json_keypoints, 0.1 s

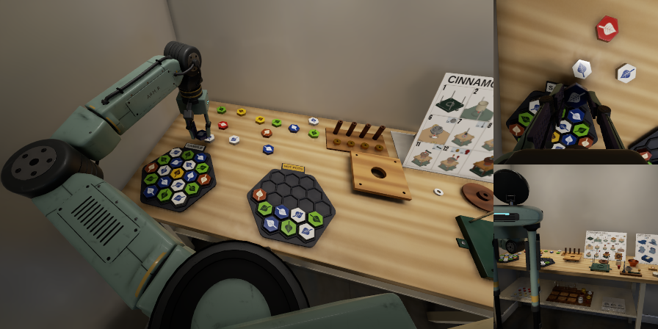R 762 58 79, 1 1 -100, -19 -98 -1, 39. Base. Head -10 52. Camera 230 -13 541, 61 -11 -79, -17 -98 0
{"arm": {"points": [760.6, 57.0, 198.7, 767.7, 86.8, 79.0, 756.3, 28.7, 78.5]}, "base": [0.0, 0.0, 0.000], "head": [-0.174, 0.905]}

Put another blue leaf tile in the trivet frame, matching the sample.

{"arm": {"points": [721.0, 16.4, 197.7, 726.7, 40.8, 77.7, 715.7, -8.4, 77.7]}, "base": [0.0, 0.1, 0.000]}
